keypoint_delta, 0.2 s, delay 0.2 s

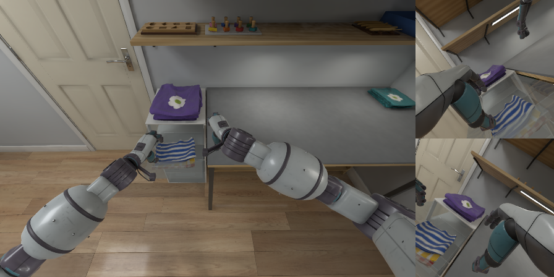R 29 540 496, -9 92 38, -19 -39 90, 100, tips 22 -2 153, 30 118 154, 5 118 154. L -236 612 474, 8 86 51, -12 51 -85, 69, tips 22 -7 154, 30 -97 155, 6 -97 155. Base. Head 0 49. Camera 1492, 0 75 66, 100 0 0

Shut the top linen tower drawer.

R551495453499498515500494503t500500500i500500500m500500500 L517525454500489530494492501t500494500i500509500m500508500 B500500500 E500499
